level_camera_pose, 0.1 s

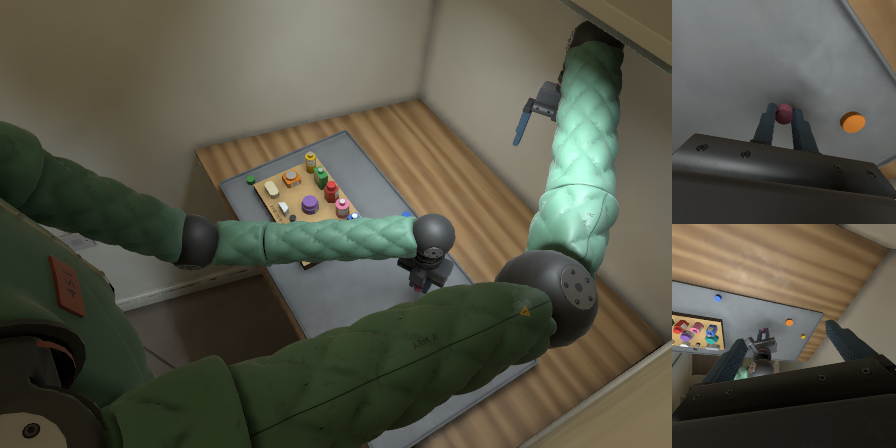R 412 718 677, -11 96 -24, 85 -3 -52, 110. L 186 1027 542, 1 100 0, 84 0 -54, 23. Camera 1085, -1 82 57, 100 1 0
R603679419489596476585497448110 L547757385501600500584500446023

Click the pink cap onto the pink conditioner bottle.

R603679419489596475585497448110 L539750395500600500584500446000
